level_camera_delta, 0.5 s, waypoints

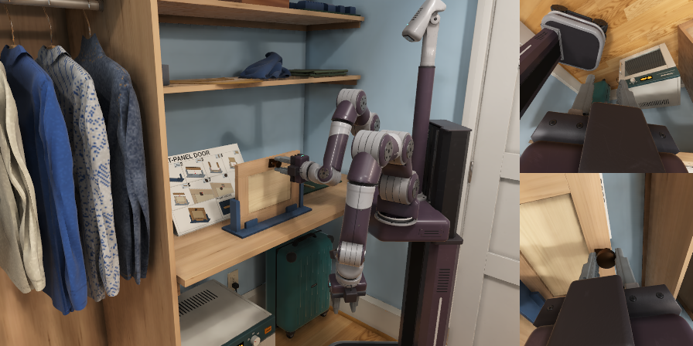R 69 384 1458, -72 -1 69, 0 -100 -1, 30. L 240 698 1021, 3 94 33, -100 6 -6, 40. Base. Camera 1514, 0 28 96, 100 1 0

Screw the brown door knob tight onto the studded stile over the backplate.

R504512505498504499470 L500500500 B500500500
